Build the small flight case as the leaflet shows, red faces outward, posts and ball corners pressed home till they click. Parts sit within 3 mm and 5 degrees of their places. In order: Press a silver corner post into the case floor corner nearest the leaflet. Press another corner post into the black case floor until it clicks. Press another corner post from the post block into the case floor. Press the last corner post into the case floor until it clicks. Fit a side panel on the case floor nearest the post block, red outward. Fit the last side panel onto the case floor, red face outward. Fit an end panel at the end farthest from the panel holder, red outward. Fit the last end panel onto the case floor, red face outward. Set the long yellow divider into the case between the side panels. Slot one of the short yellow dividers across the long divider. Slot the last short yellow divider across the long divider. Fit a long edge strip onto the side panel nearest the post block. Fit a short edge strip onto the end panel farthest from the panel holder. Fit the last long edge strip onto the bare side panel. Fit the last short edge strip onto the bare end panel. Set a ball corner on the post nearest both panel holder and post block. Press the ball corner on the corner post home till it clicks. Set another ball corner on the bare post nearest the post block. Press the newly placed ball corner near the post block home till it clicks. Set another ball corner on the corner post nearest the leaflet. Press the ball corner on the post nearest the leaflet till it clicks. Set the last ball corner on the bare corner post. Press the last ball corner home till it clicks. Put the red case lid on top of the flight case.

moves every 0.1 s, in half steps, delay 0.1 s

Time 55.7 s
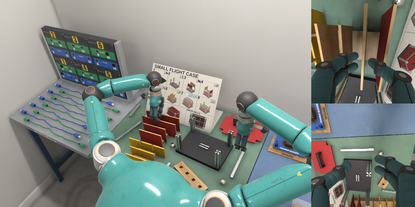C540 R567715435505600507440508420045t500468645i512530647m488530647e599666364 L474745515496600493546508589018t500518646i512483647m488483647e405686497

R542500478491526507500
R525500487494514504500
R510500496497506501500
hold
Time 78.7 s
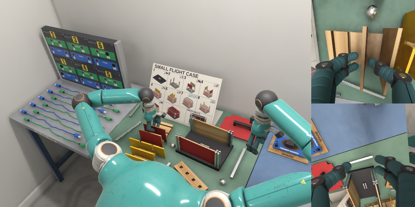C540 R575715431500600501428501431045t500468645i512530647m488530647e599668360 L468753504504600508454509411016t500517645i512484647m488484647e392692493

Li500505500m500505500
Lt500495500i500505500m500505500
Lt500496500i500505500m500505500
Lt500495500i500505500m500505500
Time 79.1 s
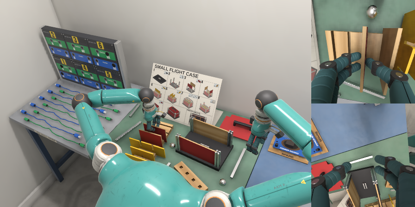C540 R575715431500600501428501431045t500468645i512530647m488530647e599668360 L468753504504600508455509411004t500511645i512490647m488490647e392692493

Lt500501500i500506500m500501500
Lt500495498i500504498m500505498
Lt500485492i500511494m500512494
Lt500475486i500517491m500518491
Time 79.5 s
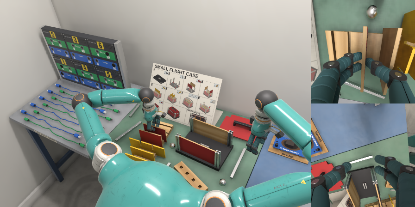C540 R575715431500600501428501431045t500468645i512530647m488530647e599668360 L468753504504600508455509411002t500511645i512492647m488492647e392692493

L500492500t500474485i500518490m500519490
L500480500
L500462500t500476486i500519490m500519490
L500446500e500478496
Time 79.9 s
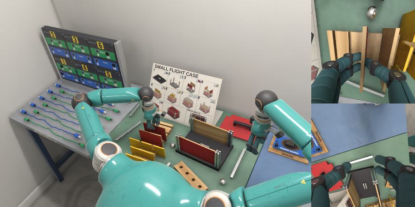C540 R575715431500600501428501431045t500468645i512530647m488530647e599668360 L468748504504600508455509411000t500509645i512492646m488492646e391691493

L510440496500494500500e513476501
L527444487500486500500
L546446478500478500500
L562438471500470500500
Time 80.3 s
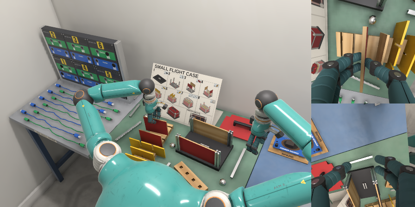C540 R575715431500600501428501431045t500468645i512530647m488530647e599668360 L474736501503600509464509407000t500509645i512492646m488492646e398687495

L573434465499464497500
R500500500 L578436463499462497500
L581446460501460498500e598468510
L587456458501456498500e601466503
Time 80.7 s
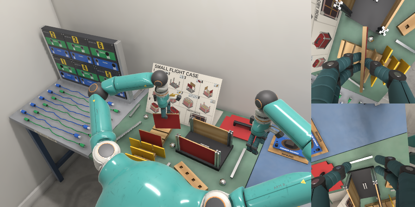C540 R575715431500600501428501431045t500468645i512530647m488530647e599668360 L491722493502600509492509401000t500509645i512492646m488492646e418681499

L587470456501454498500e599468496
L589482457501454498500
L592492456502454496500
L592498456502454496500
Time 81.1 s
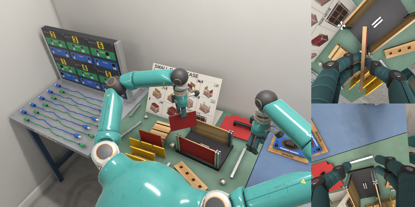C540 R575715431500600501428501431045t500468645i512530647m488530647e599667360 L511717483500599510526510404000t500509645i512492646m488492646e440676497

L591502458502454496500
L590504455502454496500
L590506455502454496500
L592506456502454494500
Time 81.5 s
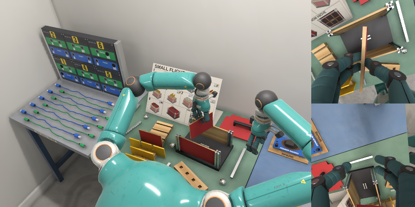C540 R575715431500600501428501431045t500468645i512530647m488530647e599667360 L531718473498599510558510419000t500509645i512492646m488492646e462674489

L586506460502458494500
L576506462502462496500
L560506471502470496500
L540504482502480496500
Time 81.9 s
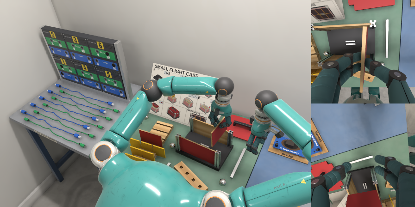C540 R575715431500600501428501431045t500468645i512530647m488530647e599667360 L548720465497599511579509440000t500509645i512492646m488492646e478674478

L521502491501490498500
L506500496
hold
hold
